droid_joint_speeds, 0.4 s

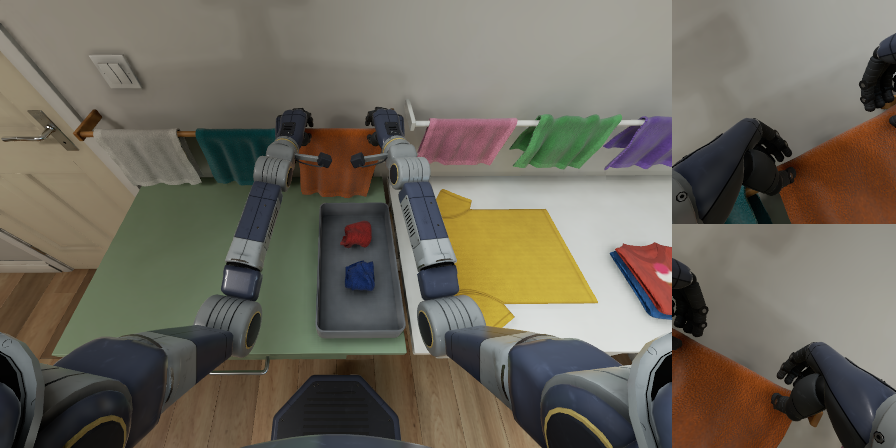R joints -6 34 -3 67 7 -17 3, 744 -94 1090, 70 21 -68, 69 1 72, 21, tips 15 29 124, 21 65 125, 4 65 125, -13 65 122, -27 67 109. L joints -10 35 -1 66 -5 -17 14, 743 75 1089, 71 -20 -68, -69 -1 -72, 16, tips 15 -32 124, 21 -62 126, 4 -62 125, -12 -63 122, -28 -65 109. Torso joints 708. Base. Head 0 55. Camera 107 0 1559, 57 0 -82, 0 -100 0

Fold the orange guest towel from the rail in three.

[-0.02, 0.01, 0.02, 0.03, -0.02, -0.09, 0.02, 0.74, 0.000, -0.003, 0.000, 0.000, 0.005, 0.000, 0.000, 0.004, 0.000, 0.000, 0.003, 0.000, 0.000, 0.003, 0.000, 0.03, 0.00, -0.05, 0.05, 0.06, -0.09, -0.03, 0.76, 0.000, 0.012, 0.003, 0.000, -0.009, -0.001, 0.000, -0.012, 0.002, 0.000, -0.010, 0.000, 0.000, -0.008, 0.000, 0.000, 0.000, 0.000, 0.000, 0.00, 0.00]
